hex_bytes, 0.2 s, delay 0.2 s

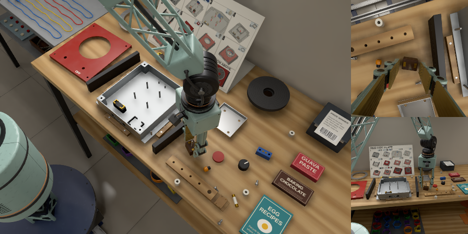R 59 908 490, 0 100 0, -41 0 91, 54. Base. Camera 947, 0 84 55, 100 0 0

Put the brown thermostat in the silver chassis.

8037FB801800800800D07800800800
